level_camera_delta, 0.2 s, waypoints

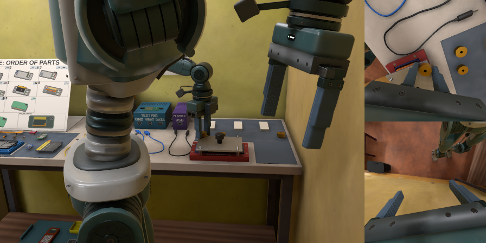R 136 162 456, -17 98 -2, -21 -2 98, 110. L 57 448 1163, 0 100 0, 68 0 73, 33. Base. Camera 500, -1 33 94, 100 3 0

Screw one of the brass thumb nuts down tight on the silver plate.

R500500500 L500500500500438501500 B500500500
